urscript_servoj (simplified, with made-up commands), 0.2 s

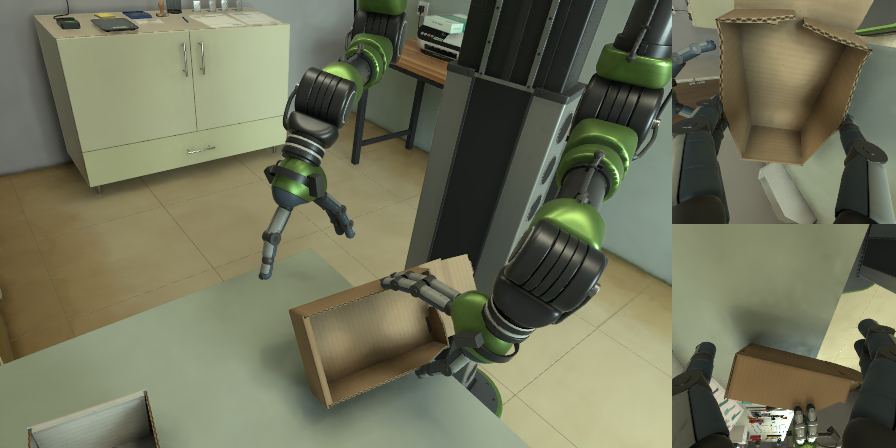R joints -23 -17 109 -9 -51 -144, 406 -66 135, 1 24 -97, -100 8 1, 126, tips 0 -85 139, 12 84 141, -12 84 141. L joints 8 -8 92 13 -84 -105, 404 130 110, -3 -80 -60, 11 60 -80, 121, tips 0 69 147, 12 -68 148, -12 -69 148. Torso joints 826. Base. Camera 861 320 592, -67 -49 -56, -64 76 9
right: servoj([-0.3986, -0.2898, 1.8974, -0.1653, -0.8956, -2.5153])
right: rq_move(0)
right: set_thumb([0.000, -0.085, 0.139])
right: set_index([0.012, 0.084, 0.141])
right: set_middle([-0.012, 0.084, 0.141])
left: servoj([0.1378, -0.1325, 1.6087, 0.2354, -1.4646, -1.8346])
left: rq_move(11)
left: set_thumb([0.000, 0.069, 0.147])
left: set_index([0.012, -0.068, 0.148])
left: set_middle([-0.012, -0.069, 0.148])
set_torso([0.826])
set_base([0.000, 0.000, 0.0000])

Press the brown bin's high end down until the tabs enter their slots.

right: servoj([-0.3401, -0.3113, 1.9657, -0.1139, -0.9358, -2.5980])
right: set_index([0.012, 0.084, 0.140])
right: set_middle([-0.012, 0.084, 0.140])
left: servoj([0.0534, -0.1486, 1.6506, 0.1692, -1.3967, -1.9102])
left: rq_move(42)
left: set_thumb([0.000, 0.046, 0.152])
left: set_index([0.012, -0.044, 0.152])
left: set_middle([-0.012, -0.043, 0.153])
set_base([0.000, 0.000, -0.0006])
